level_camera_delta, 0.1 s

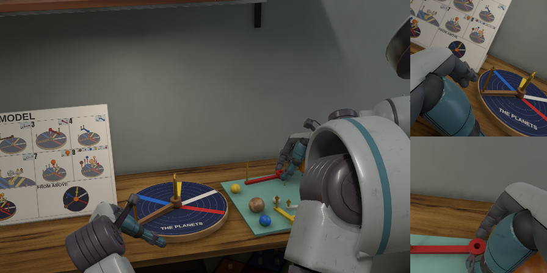R 223 727 1384, -52 85 -8, -13 1 99, 17, tips 22 31 153, 23 84 155, 9 54 93. L -164 654 976, 52 62 59, 72 6 -69, 119, tips 21 14 152, 30 -130 154, 6 -130 154. Base. Camera 757, -1 40 92, 100 2 0

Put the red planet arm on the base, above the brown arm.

R500500500500500500494t500504500i501495500m500500500 Lt500500500 B500500500
